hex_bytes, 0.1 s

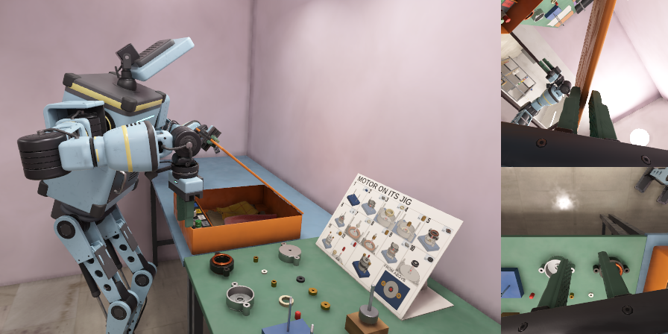R -154 397 850, 0 100 -1, -56 0 83, 36. L -138 329 1482, 37 -1 -93, 60 -76 25, 13. Base. Camera 642, 1 28 96, 100 -5 0

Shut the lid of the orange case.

800800800800800800AC58037857FF7FD805854E1F800800800
